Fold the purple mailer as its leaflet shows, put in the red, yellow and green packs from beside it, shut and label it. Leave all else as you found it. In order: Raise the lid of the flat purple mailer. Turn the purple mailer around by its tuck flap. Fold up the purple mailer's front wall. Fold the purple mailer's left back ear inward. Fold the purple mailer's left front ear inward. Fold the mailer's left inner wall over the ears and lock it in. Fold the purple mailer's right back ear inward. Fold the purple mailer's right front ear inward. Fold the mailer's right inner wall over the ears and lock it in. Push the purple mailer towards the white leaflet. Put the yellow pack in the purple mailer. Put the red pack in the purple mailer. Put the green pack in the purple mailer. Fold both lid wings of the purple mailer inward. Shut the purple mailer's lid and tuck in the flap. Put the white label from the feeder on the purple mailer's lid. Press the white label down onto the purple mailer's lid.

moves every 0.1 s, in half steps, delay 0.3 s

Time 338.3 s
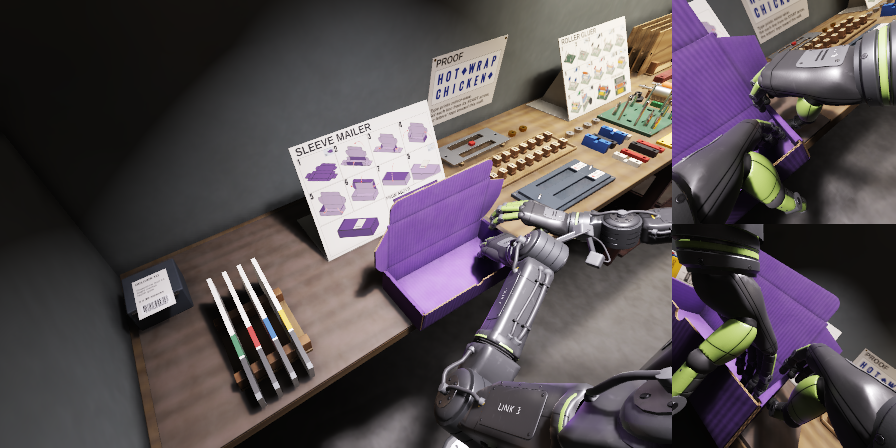C543 R593655403450580533432440542041t519521624i521577625m503578624r487578622l473580609e704609362 L593664383527596507528499404090t515505624i523401625m504401625r488401622l472401605e541637295

R504472505t500482498m501513500 L477486488t500496500i498503500m500502500r500504500l500503501
R512464501497504498500t495496499i500502500m499502499l500502499 L473486483503500500500t500488501i499507501m500504500e474496488
R521462495490512497500t494503500m499497499 L465488474506498502500t500499500i500500501m500501500
R527460490480520497500t495505501m499496500 L449490465508494506500i500498500
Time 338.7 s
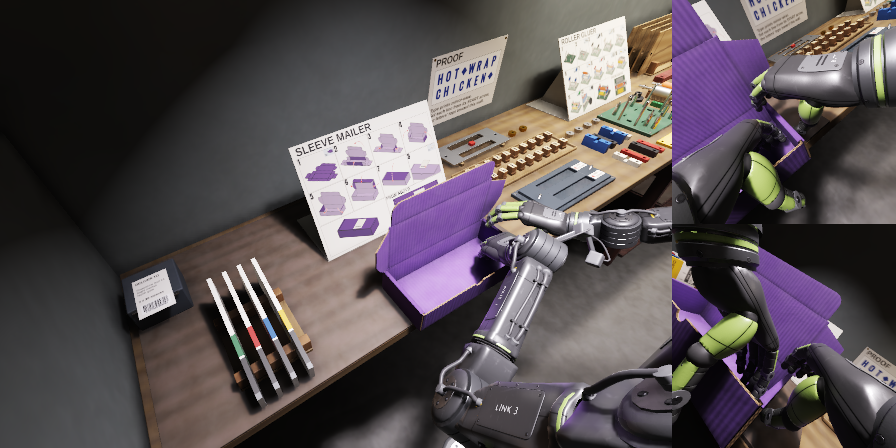C543 R592654403450581531432441543077t521500624i521591625m505594626r487591622l472593608e705606364 L591663382528596507527500404078t515500624i521408625m504407625r488405622l472405607e539637294

R524462481474526495500 L432490455511490508500
R513466472474526495500t499502500m500499500 L418488447514488511500
R488478456476520495500t500501500 L410488444514488511500
R463490443480514493500 L410488444514488511500e443486418
